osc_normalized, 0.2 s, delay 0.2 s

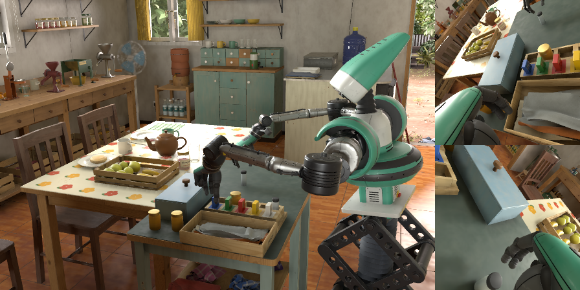R 612 -141 903, 0 0 -100, 71 71 0, 42, tips 15 18 124, 24 75 125, 6 75 125, -10 40 66, -21 39 59. L 412 417 1003, 0 -1 -100, -78 63 0, 57, tips 15 -11 124, 24 -83 125, 6 -83 125, -10 -40 66, -22 -39 59. Base. Camera -361 1556 1594, 53 -80 -29, -84 -54 -2

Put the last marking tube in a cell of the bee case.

[0.001, 0.000, -0.066, 0.000, 0.000, 0.000, 0.14, 0.000, 0.000, 0.000, 0.000, 0.000, 0.000, 0.000, 0.000, 0.000, 0.000, 0.000, 0.000, 0.000, 0.000, 0.000, 0.000, 0.000, 0.000, 0.000, 0.000, 0.000, -0.19, 0.000, 0.000, 0.000, 0.000, 0.000, 0.000, 0.000, 0.000, 0.000, 0.000, 0.000, 0.000, 0.000, 0.000, 0.000, 0.000, 0.000, 0.000]
